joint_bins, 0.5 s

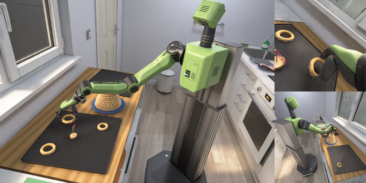R joints 45 18 55 -66 22, 698 -368 48, 2 1 -100, 86 -51 1, 71, tips 15 4 125, 21 90 125, 4 90 125, -13 86 122. Torso joints 721. Base. Camera 957 546 758, -56 -67 -49, -79 61 7

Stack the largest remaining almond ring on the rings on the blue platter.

125 132 174 84 133 150 128 128 128 128 128 128 128 128 128 128 128 128 128 128 128 128
